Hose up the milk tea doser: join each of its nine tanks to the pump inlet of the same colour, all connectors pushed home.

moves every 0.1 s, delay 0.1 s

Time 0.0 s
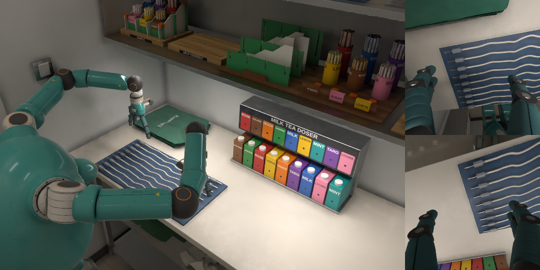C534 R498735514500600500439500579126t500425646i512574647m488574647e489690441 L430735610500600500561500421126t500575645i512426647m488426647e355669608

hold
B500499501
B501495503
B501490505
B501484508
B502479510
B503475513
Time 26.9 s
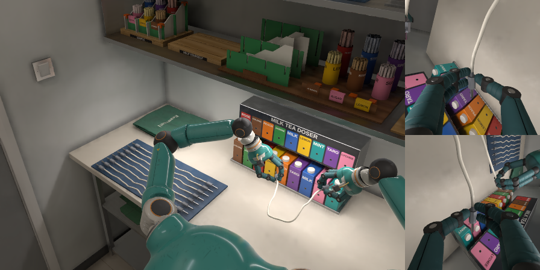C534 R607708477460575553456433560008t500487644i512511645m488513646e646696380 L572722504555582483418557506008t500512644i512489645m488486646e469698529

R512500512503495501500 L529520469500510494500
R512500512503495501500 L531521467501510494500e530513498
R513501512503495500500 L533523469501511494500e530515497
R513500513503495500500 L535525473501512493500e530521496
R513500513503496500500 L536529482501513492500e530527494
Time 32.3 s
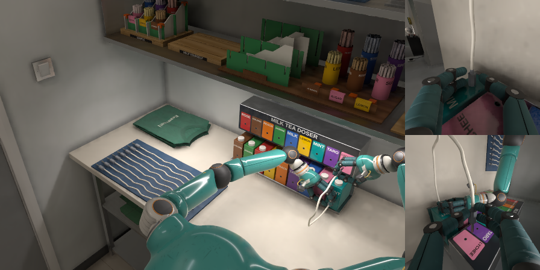C534 R624708495446567552445426539008t500487644i512511645m488513646e646704399 L626756508561564454455576547021t500520646i512482647m488482647e519725513

R494500505500499500500 L474488499500497502500
R487501511e498499508 L465487501499494504500t500499500
R480501517e497497512 L460487504499491506500
R475500521 L457487506499488507500
R472501524 L456488506499488508500
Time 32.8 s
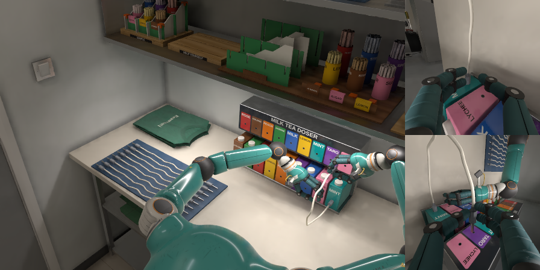C534 R619708499446567551445426539008t500487644i512511645m488513646e645703403 L610749509562567459447574542020t500519646i512482647m488482646e501723524

R470499526 L456486507499488508500
R470502528 L456487507499487509500e461480510
R474506528 L457487507498487509500e462479507
R485515527 L457487508498487508500e463480504
R498522524 L459488507499488508500
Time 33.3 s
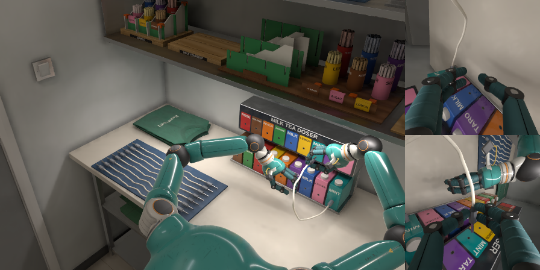C534 R603710514446567551445426539008t500487644i512511646m488513646e640704417 L586743513559576474428565524020t500519646i512482647m488482646e478714530

R507521520 L465489506499490507500
R511515516 L473492504499493506500
R510507511 L482495503499495504500
R507503507 L489497502500497502500
R504500504501501500500 L494498501500498501500
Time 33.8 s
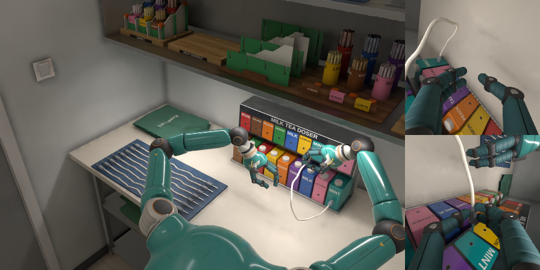C534 R605718524446567551445426539008t500487644i512511646m488513646e637707425 L568738516554582482418556510020t500519646i512482647m488482646e464707530

R502500503 L497499501500499501500
hold
hold
hold
R503500501t500523488i500482492m500480491
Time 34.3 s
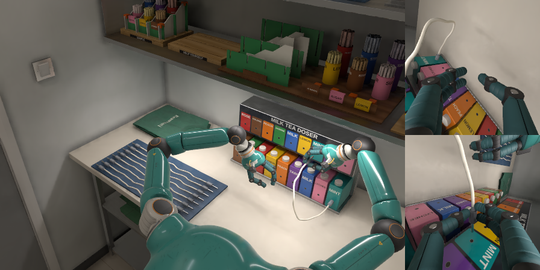C534 R606719525446566552445426539008t500487644i512511646m488513646e637708426 L567737517553583484417555508020t500519646i512482647m488482646e462706530

R506500503t500529482i500476488m500474487
R507499504t500530481i500476487m500473486
R507499505500501500500i500476487
R506499505
R505500505
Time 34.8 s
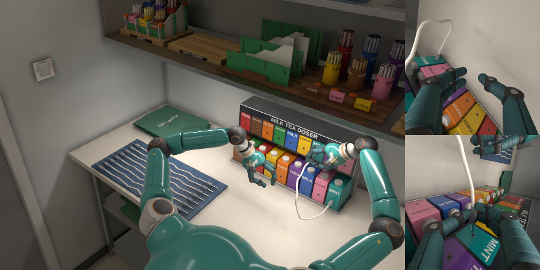C534 R609718527447566552446426539006t500489643i512511646m488513646e636707427 L567737517553583484417555508020t500519646i512482647m488482646e462706530

R505500505
R504500504
R503500504
R503500503
hold
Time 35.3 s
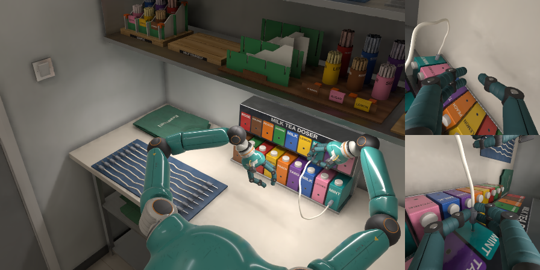C534 R612718530447567552445426539006t500489643i512511646m488513646e634707430 L567737517553583484417555509020t500519646i512482647m488482646e463706530

hold
hold
R505500505t500535475i500470482m500467481
R509500510t500536473i500469481m500466480
R511502511500502500500e493494509
R513504511
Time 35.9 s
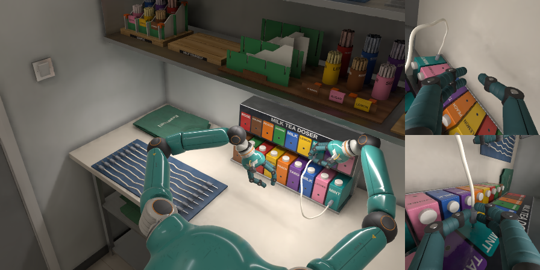C534 R613718532446567552445426539006t500490643i512511646m488513646e632706433 L567737516553583484417555509020t500519646i512482647m488482646e462706530

R516503511501503499500
R515503513
R512504510t500531478i500470482
R508505508t500526482i500474485m500471484
R503504505499500500500t500523485i500477487m500474486
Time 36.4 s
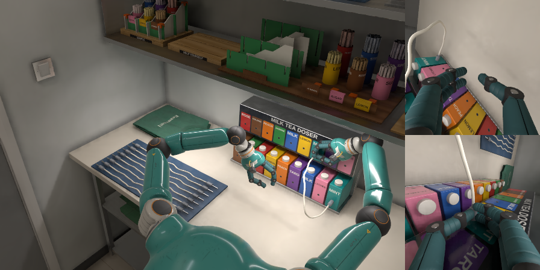C534 R617718534448566553446426539000t500495640i512509645m488511646e629704436 L566737516554583484417555509020t500519646i512482647m488482646e462706530

R499502502499499500500t500521488i500479489m500476488
R498502501t500518490i500482491m500479490
Rt500515493i500485493m500482492
R498503502t500512495i500488495m500485494
Rt500508497i500491496m500489495
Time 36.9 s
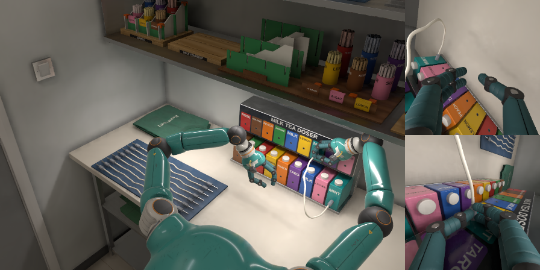C534 R617718534448566553446426539000t500494641i512508645m488511645e630704435 L567737516553583484417555509020t500519646i512482647m488482646e463706530

Rt500506498i500493497m500491496
R499502501t500502499i500497498m500494497
R500501500500500500500t500494502i500504500m500502500
Rt500488503i500510501m500507501
R500502500t500488504i500511503m500508502 L500500500
Rt500491502i500509502m500508501
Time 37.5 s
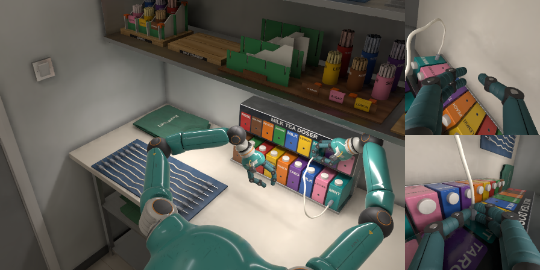C534 R617718534448566554446426539011t500486644i512513645m488514646e630704435 L567737517553583484417555508020t500519646i512482647m488482646e462706530

R499500498t500497501i500503501m500503501 L499500501
R494498491m500501500 L496499504500499501500
R488495484 L491498507500497502500
R482488476 L485497511500495503500
R475482472e515493475 L481496515500494504500
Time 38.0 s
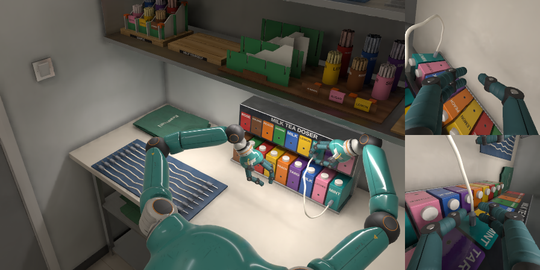C534 R613716529448567553446426539021t500481646i512518647m488518647e633705431 L564737519552584485416553506020t500519646i512482647m488482646e461706530

R466480474498502500500 L478496518500493505500
R459482477495506501500 L477496519500493506500
R453487481493510500500 L476496519499493506500
R450494486491513500500e500491498 L476495519500492505500e485491496
R450499489491514500500e492479506 L477495520500492505500e486490495
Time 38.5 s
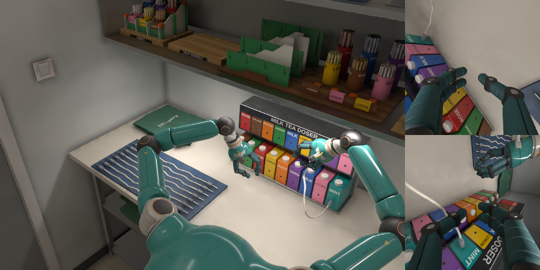C534 R592707516455571554450430551021t500481646i512518647m488518647e638699420 L551734529545589491411545494020t500519646i512482647m488482646e453702528

R453501492490515500500e488474510 L477496520500493506500
R462502494490516500500e486477513 L477496519500493506500
R469504495490516500500e485480514 L477496520500492505500
R476504496491516500500 L477496519500492505500
R481504497491515500500 L476496519500493505500
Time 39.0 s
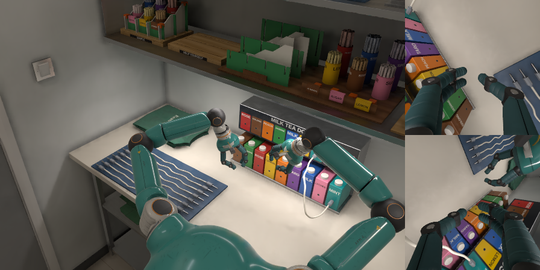C534 R572708512469580552467440573021t500481646i512518647m488518647e632688426 L539732539538592497409537482020t500519646i512482647m488482646e446698526

R486505498491515500500 L476496519500493506500
R490506499491516500500 L477496520500493506500
R492506499491516500500 L477496520500493505500
R494506499491516500500 L476495520500492505500
R496506500491516500500 L476495520500492506500
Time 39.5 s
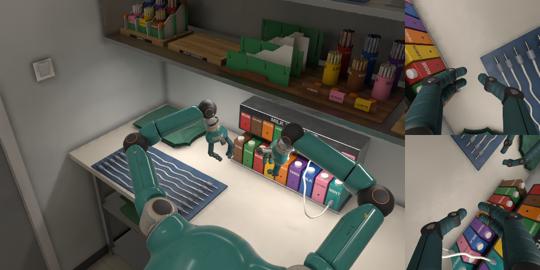C534 R564712511485589543493455589021t500481646i512518647m488518647e623681433 L524730551528596501409527468020t500519646i512482647m488482646e442697524

R498506500491516500500 L477496519500492506500
R500506500491516500500 L478496519500493505500
R501507501491516500500 L477496520500493505500
R502506501491516500500 L476496520500492506500e499494498
R503506501491516500500e486493508 L476496519500492506500
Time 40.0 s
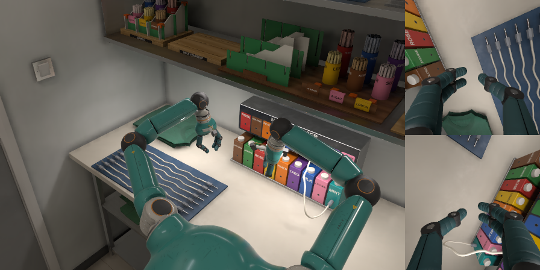C534 R564715511497595530522472593021t500481646i512518647m488518647e616678439 L511727562517598504412517455020t500519646i512482647m488482646e440695523

R503507501492516500500 L477495519500493505500
R503507501492516500500 L477496519500493505500
R504507502491516500500 L477496520500493506500
R503507502491516500500 L477496520500493506500
R503507501491516500500 L477496520501492505500
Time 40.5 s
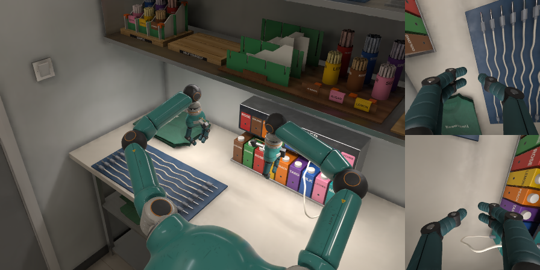C534 R566719511504599513550487586021t500481646i512518647m488518647e609676444 L498725573506600505418508443020t500519646i512482647m488482646e441693523

R503506501492515500500 L478496519501492505500
R503506501493513500500 L481497516500494505500
R502505501494510500500 L485498513500496504500
R502503501496507499500 L489498509500496503500
R501502500497505499500 L492498507500497502500
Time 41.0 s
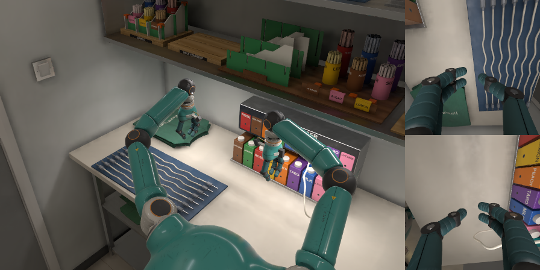C534 R568722511505600498569498572021t500481646i512518647m488518647e603678449 L487723581497600506425502434020t500519646i512482647m488482646e444693524

R500501500498503500500
R500501500
hold
hold
hold
B500503501
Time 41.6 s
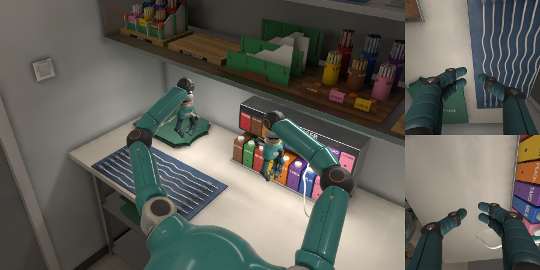C534 R568723511505600495572499569021t500481646i512518647m488518647e601678450 L486723583496600505426501432020t500519646i512482647m488482646e446692524

B501508503
B501513505
B501518506
B501523508
B502527509
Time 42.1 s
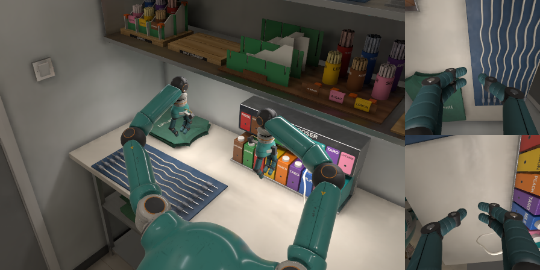C534 R561723516505600496571499571021t500481646i512518647m488518647e596678454 L478723586496600505427501431020t500519646i512482647m488482646e440692527

B502530510
L499501501 B502532511
B503534512
B503536513
B502536513
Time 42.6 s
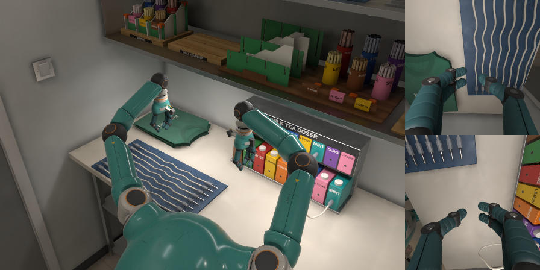C534 R542723529506600496568499573021t500481646i512518647m488518647e581678468 L455722595496600505430501428020t500519646i512482647m488482646e421692534

B502535513
B502534512
B502532511
B502529510
B502526509
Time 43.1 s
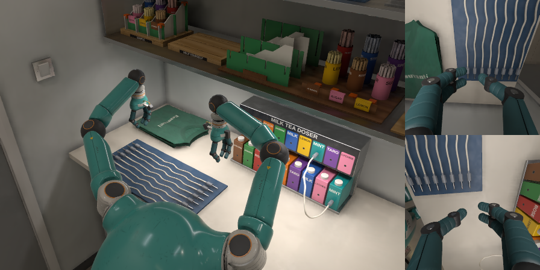C534 R520723542506600496564499577021t500481646i512518647m488518647e562678483 L431723604496600505434501425020t500519646i512482647m488482646e399692541

B502522508
B501517506
B501512504
B501507503
hold
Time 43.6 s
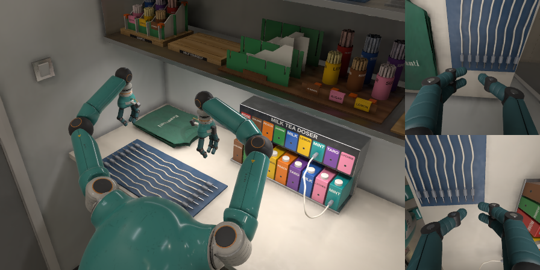C534 R509723548506600496562499578021t500481646i512518647m488518647e550678491 L418723608496600505436501423020t500519646i512482647m488482646e386692545

hold
hold
hold
hold
hold
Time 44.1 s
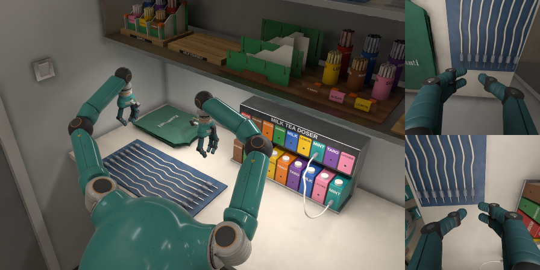C534 R509723548506600496562499578021t500481646i512518647m488518647e550678492 L418723608495600505436501423020t500519646i512482647m488482646e386692545

hold
R501509500 L504507505
R501519500 L509515512
R502530501 L514524518
R502536501 L516532520
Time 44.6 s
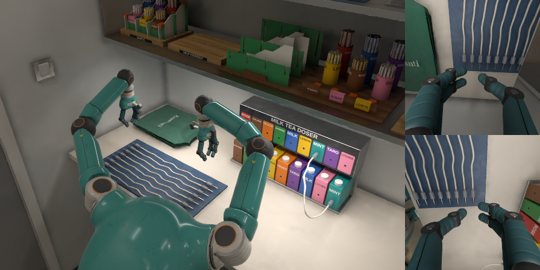C534 R509727548506600496562499578021t500481646i512518647m488518647e551680492 L420726611495600505436501423020t500519646i512482647m488482646e388694547

R502542500 L513540516
R502543501e508518503 L508544511501500500500
R501537501 L504539506
R501527500 L502530502
R501519499 L500521500
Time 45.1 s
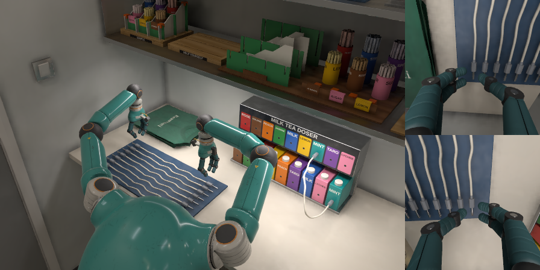C534 R510750549506600496562499578021t500481646i512518647m488518647e555690494 L425748618495600505436501423020t500519646i512482647m488482646e393702550

R501512500 L499513500
R500506500 L500507500
R500504500 L500504500
hold
hold
